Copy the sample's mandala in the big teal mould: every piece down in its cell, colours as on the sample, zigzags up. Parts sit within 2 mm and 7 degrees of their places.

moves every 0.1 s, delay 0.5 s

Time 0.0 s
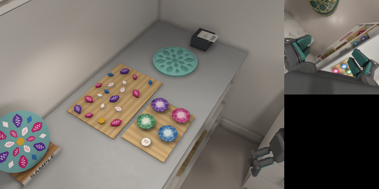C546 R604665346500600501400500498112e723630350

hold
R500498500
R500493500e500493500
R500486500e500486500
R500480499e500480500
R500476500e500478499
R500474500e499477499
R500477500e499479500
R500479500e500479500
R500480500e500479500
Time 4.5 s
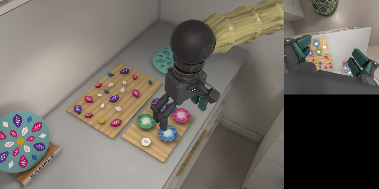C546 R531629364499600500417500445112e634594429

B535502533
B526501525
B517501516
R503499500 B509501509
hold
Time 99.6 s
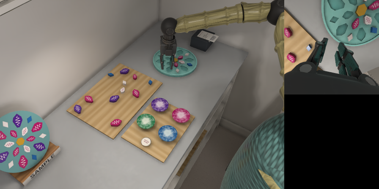C546 R537724525501600500600499501033e657641516

R450501471500507500500e450498489
R451502471501507501500e452501488
R453504473500507501500
R457509475500507501500
R463514479500507501500
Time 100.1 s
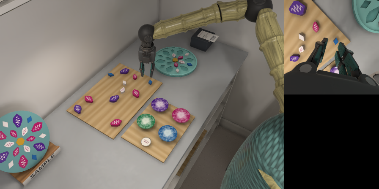C546 R511724509501600500599500487033e630636513

R474518484500506501500
R485518491500504501500
R494515497
R499510500501501500500
hold
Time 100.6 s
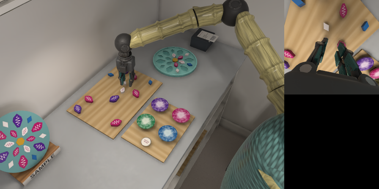C546 R486727494501600500597499474033e603636505

hold
hold
R500500500
R500503500
R499508502500499500500
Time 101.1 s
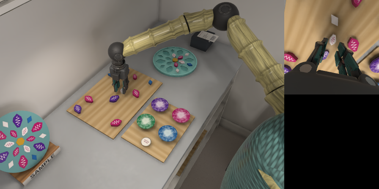C546 R480735491501600501595500469033e593639502

R499511502
R500511501
R500509500
R500506499
R500504499
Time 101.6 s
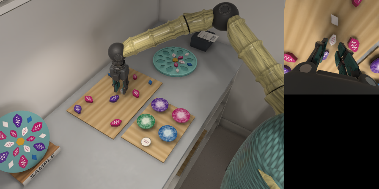C546 R480736491500600501595500469033e593640502

hold
hold
R500499500500500500467
hold
hold
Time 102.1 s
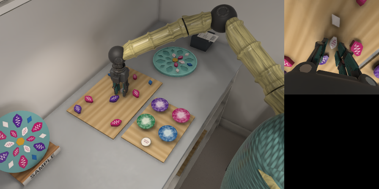C546 R480740491500600501595500470033e592642503

hold
hold
R500496499
R500492499
R500486500
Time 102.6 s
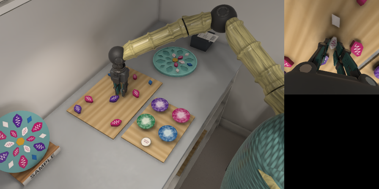C546 R480740491500600501595500470023e592642503

R500484500
R500488500
hold
hold
hold
R500494500500502500500
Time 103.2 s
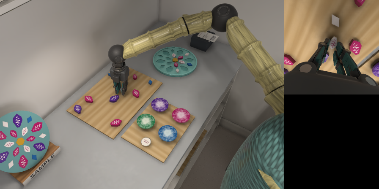C546 R480737491500600501595500470022e593641502

R502488502500504500500
R510482509500506500500
R518481516500508500500
R528482526500510500500e532493511
R535487532500510500500
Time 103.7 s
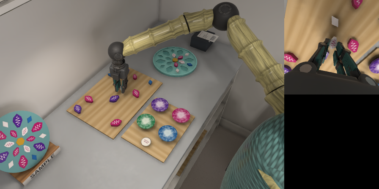C546 R480734491500600501595500469022e594639502

R538492535499509500500
R539495536500509500500
R540498536500509499500
R539499536500509499500
R539499537500510499500
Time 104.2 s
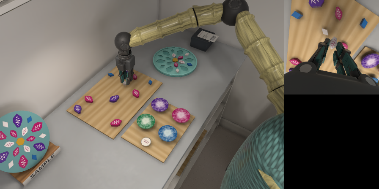C546 R489725500500600501590500456022e603635505

R540500536500510500500
R540500536500509500500e537507507
R539501536501509499500e535509506
R539504536501509499500e533507504
R538506535500509500500
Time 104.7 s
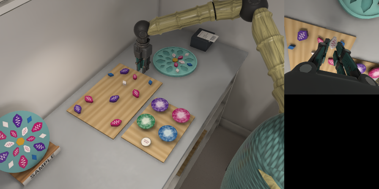C546 R512724522500600500580500440022e628634512

R535511532500510500500
R529516527500510499500
R519520518501508499500
R511520509501506499500
R505516503
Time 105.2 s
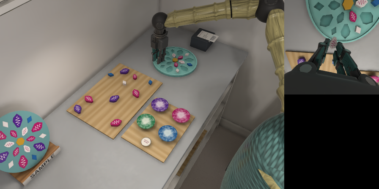C546 R531725541500600500570500428022e643637515

R501511500500502500500
R500506499
hold
hold
hold
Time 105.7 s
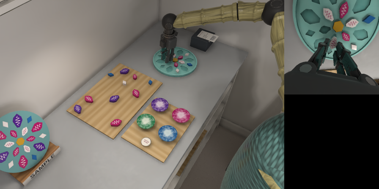C546 R543734552500600500558500419022e652642516

hold
hold
R499498499
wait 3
R501504500
R502509500
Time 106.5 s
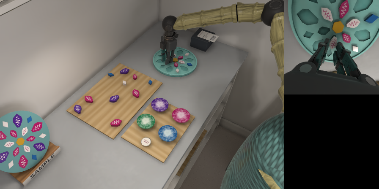C546 R543737552500600500557500418022e652643517

R502510500
R500508500
R500506500
R500505499
hold
hold
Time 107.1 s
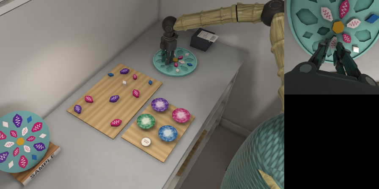C546 R543738552500600500557500418022e652644517

R500501500500500500510
R500501500500500500506
hold
R499499499
R499498499
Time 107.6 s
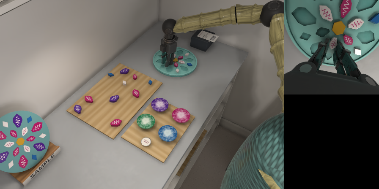C546 R543741552500600500557500418022e651645517

R499493499
R499486499
R496476496
R490470492500499500500
R477469484500493500500e488489497
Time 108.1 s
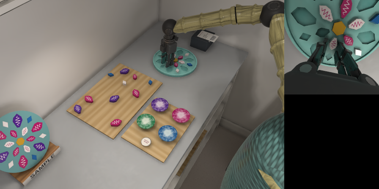C546 R543742552500600500557500418029e651645517

R465473476500485500500
R457482471500477500500
R455489469500471500500
R454495468500468500500
R454498468500467501500
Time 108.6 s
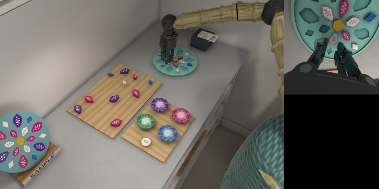C546 R541733550500600500558500418029e651641516

R453500468500467501500
R454500468500467500500
R454501468499467500500
R455505469499467501500e460511493
R458508472500467501500e463514493
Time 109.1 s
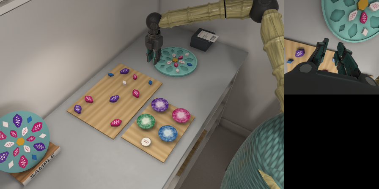C546 R520724535500600500587500451029e634637514

R464512475500468501500
R474516481500473501500
R483519488500479501500
R492516495500487501500
R498512498500494501500
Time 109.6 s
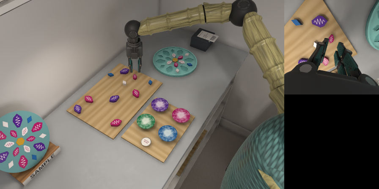C546 R495725518501600500599499511029e612640510

hold
R500501499
R500499500500500500500
R500500500
R500501500
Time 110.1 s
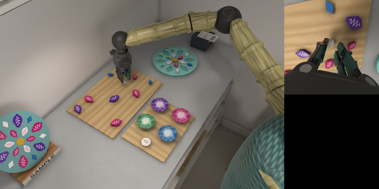C546 R483733509500600500585500553029e599647507

R501506501500501500500
R501511502500502500500
R501512501
R501511500
R500508499
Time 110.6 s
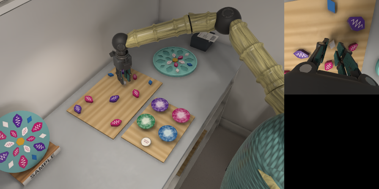C546 R483735509500600500584500554029e599648507

R500504500
R500501500
R500500500500500500472
hold
hold
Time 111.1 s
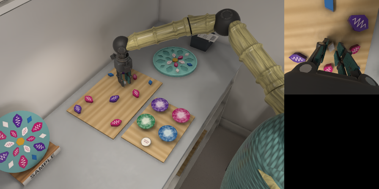C546 R483740509500600500585500553029e599650508

hold
hold
R500496499
R500491499
R500486500
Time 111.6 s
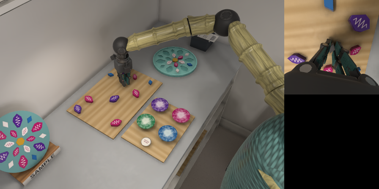C546 R483741509500600500585500553015e599651508

R500484500
R500489500
hold
hold
hold
R501493500500498500500
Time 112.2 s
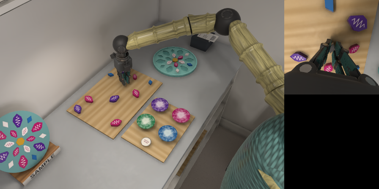C546 R483737509500600500585500553014e599649508

R503487502500496500500
R509481510500493500500
R517479519500491500500
R526482530500491500500
R532487537500491500500
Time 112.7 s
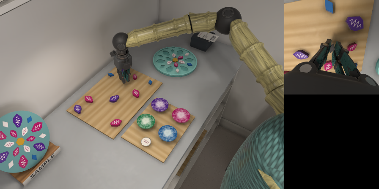C546 R483734510500600500584500554014e600647508

R536492541500490500500
R537496542500490500500
R537498542500491500500
R536499542500491500500
R537500542500490499500
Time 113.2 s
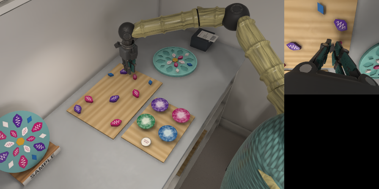C546 R494725522500600500575500566014e611645511

R537501542500490499500
R537503542501491500500e527510506
R535506540501491500500e525512505
R533510536500491500500
R528515531500491500500
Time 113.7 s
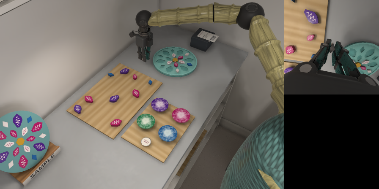C546 R513723545500600500562500579014e628647516

R519519522501492500500
R512521513501494500500
R505517505501496500500
R501511501
R499505499500499500500
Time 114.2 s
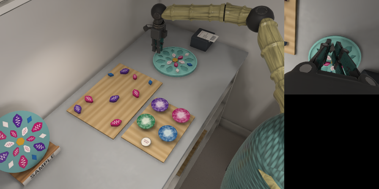C546 R531728566500600499547501588014e640653519

hold
hold
hold
R500505498
R500510498
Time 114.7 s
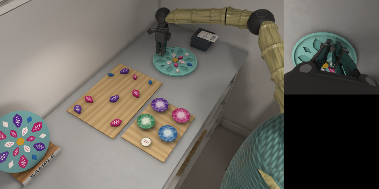C546 R534736570500600500541500591014e642657519

R500511499
R500508500
R500505499
R500504499
hold
hold
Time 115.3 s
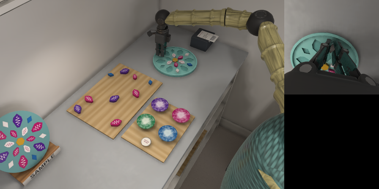C546 R534739570500600500541500591014e641658520

R500501500500500500510
R500501500500500500505
R500500499
hold
R500498499
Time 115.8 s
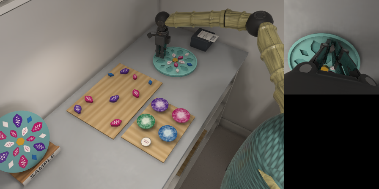C546 R534741570500600500541500591014e641659520

R500494500
R499488499
R496477496
R492469491500501500500
R484468481500505500500
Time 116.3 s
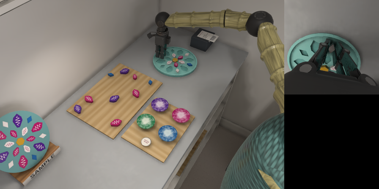C546 R534742570500600500541500591019e641659520

R475472471500511499517
R468480463500518499500
R465488460500523499500
R465495459500526500500e476492496
R464498459500526500500e474493495
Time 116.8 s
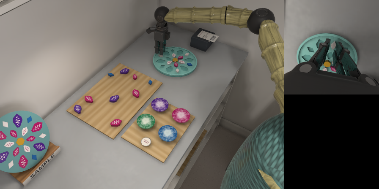C546 R532731567499600500542500591019e641655519

R464502459500526500500e472493494
R465504459500526500500e471494493
R469508463500526500500
R473512469500525500500
R481516478500521500500
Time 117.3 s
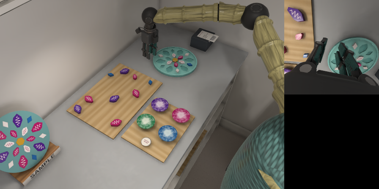C546 R515724547500600500574500568036e631648517

R488518486500516500500
R495515493500510500500
R498511498500505500500
R499505499500502501500
hold
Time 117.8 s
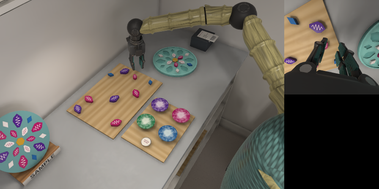C546 R499728527500600500596500527036e616645512

hold
hold
R500500500500493500500
R500500500500484500500
R501499499500475500500
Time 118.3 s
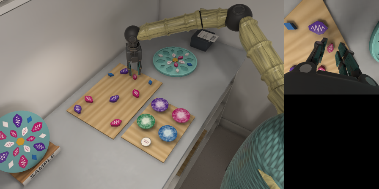C546 R496734525500600500599500514036e612646512

R501499498500469500500
R500500498500467500500
R500500498499466500500
R500500497499465500500
R500500497500465500500
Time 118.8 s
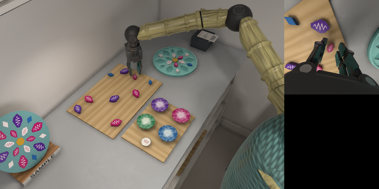C546 R496734525500600500596500529036e612647512

R500499496500466500500
R500499495500466501500
R500500495500466501500
R501500495500466500500
R500500495499466500500
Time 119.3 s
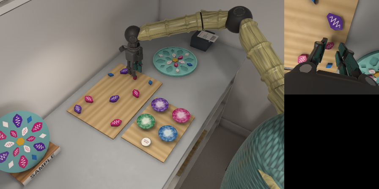C546 R497734524500600500560500580036e613650513

R500499495499465500500e501507502
R501499496500465500500e501507502
R501499496500466500500e502507502
R500500496500466500500e502504501
R500500496500466500500e501504501
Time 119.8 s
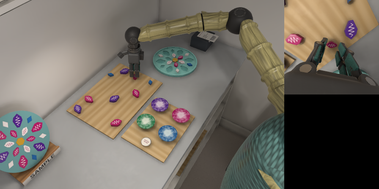C546 R497734521500600500493500600036e614652514

R500500496500466500500
R500500497499466500500
R500499498499466500500
R500499498500465501500
R500499497500465501500
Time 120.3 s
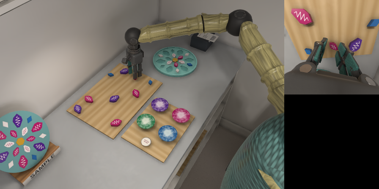C546 R497734519500600500434500575036e615655515

R500500497500467500500
R500500498500472500500
R500500499500478500500
R500500499500486500500
R500500499500493500500
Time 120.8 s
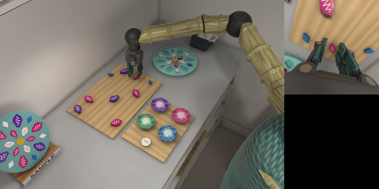C546 R497734518500600500402500520036e616657515

hold
hold
R499505500500500500500
R499511500
R500513500
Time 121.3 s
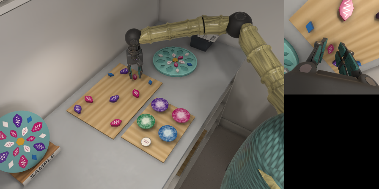C546 R497734517500600500401500486036e616658515

R500510500
R500506500
R500504499
hold
hold
